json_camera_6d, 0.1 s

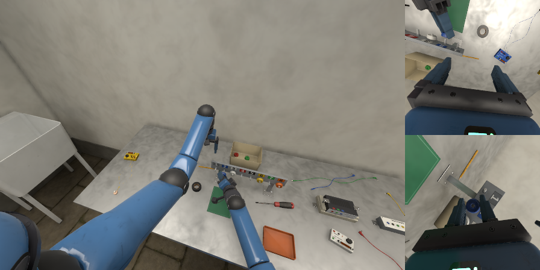R 112 232 901, -15 -31 94, -68 -66 -32, 34. L 16 72 835, 0 74 67, -99 -11 12, 94. Base. Camera 899, 0 -74 -67
{"right": {"position": [0.112, 0.232, 0.901], "rotation": [-0.722, 0.683, 0.108, -0.676, -0.662, -0.324], "gripper": 0.034}, "left": {"position": [0.016, 0.072, 0.835], "rotation": [-0.166, 0.659, -0.734, -0.986, -0.111, 0.123], "gripper": 0.094}, "base": [0.000, 0.000, 0.000]}

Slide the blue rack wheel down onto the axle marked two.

{"right": {"position": [0.113, 0.232, 0.902], "rotation": [-0.722, 0.683, 0.108, -0.676, -0.662, -0.324], "gripper": 0.000}, "left": {"position": [0.017, 0.072, 0.836], "rotation": [-0.166, 0.659, -0.734, -0.986, -0.111, 0.123], "gripper": 0.094}, "base": [0.000, 0.000, 0.000]}
